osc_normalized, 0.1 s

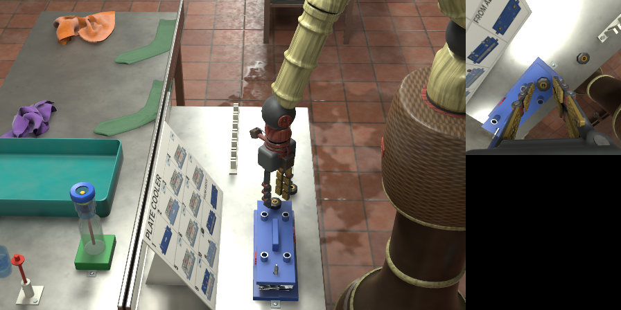R 498 213 959, 0 0 -100, -66 -75 0, 44. Base. Camera 467 1456 2160, 9 -76 -65, -99 -10 -1

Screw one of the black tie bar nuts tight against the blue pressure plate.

[0.001, 0.000, -0.006, -0.001, 0.001, 0.337, 0.34, 0.000, 0.000, 0.000]
